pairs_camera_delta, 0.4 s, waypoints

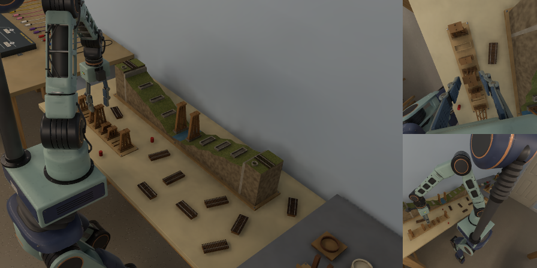R -404 -120 1764, -5 79 61, 76 -36 54, 54. Base. Camera 1112, 6 -79 -61

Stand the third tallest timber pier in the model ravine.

position x=+0 y=+3 z=+2 rotation rx=+0.1 ry=+0.0 rz=+0.0 | base forward=+0 left=+0 turn_left=+0.0
